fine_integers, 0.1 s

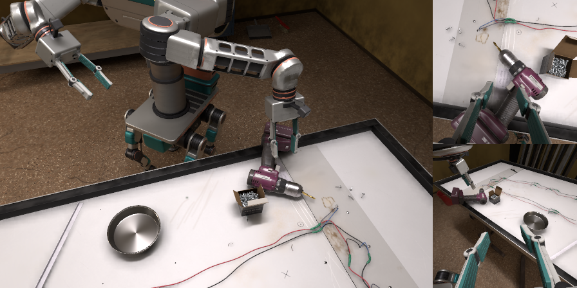R 535 136 303, 10 82 -57, 98 1 19, 66. L 346 671 129, 17 23 -96, 69 -72 -5, 52. Camera 1010 775 844, -60 -31 -74, -46 89 1
53462,13649,30309,-15900,-17825,-10296,6642,34575,67134,12922,-27556,-10862,-3726,5217

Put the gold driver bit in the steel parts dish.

53473,13658,30329,-15899,-17827,-10294,6639,35827,69612,12961,-26015,-13872,-3566,4924
